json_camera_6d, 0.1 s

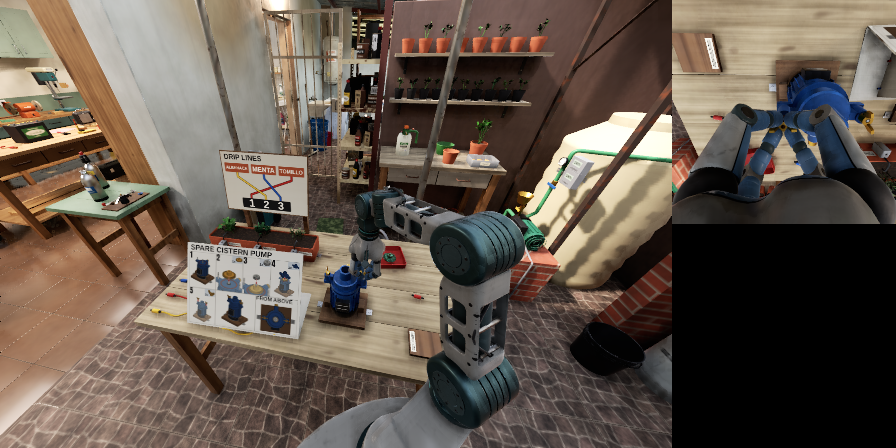R 94 161 747, 0 81 58, -57 -48 67, 10, tips 0 -15 156, 13 0 156, 0 15 157, -16 0 157. Base. Camera 781, 0 -81 -58
{"arm": {"position": [0.094, 0.161, 0.747], "rotation": [-0.822, 0.331, -0.463, -0.569, -0.478, 0.669], "gripper": 0.010, "thumb": [0.000, -0.015, 0.156], "index": [0.013, 0.000, 0.156], "middle": [0.000, 0.015, 0.157], "ring": [-0.016, 0.000, 0.157]}, "base": [0.000, 0.000, 0.000]}

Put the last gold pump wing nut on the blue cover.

{"arm": {"position": [0.093, 0.161, 0.747], "rotation": [-0.823, 0.331, -0.462, -0.569, -0.479, 0.669], "gripper": 0.000, "thumb": [0.000, -0.008, 0.152], "index": [0.003, 0.000, 0.151], "middle": [0.000, 0.003, 0.151], "ring": [-0.004, 0.000, 0.150]}, "base": [0.000, 0.000, 0.000]}
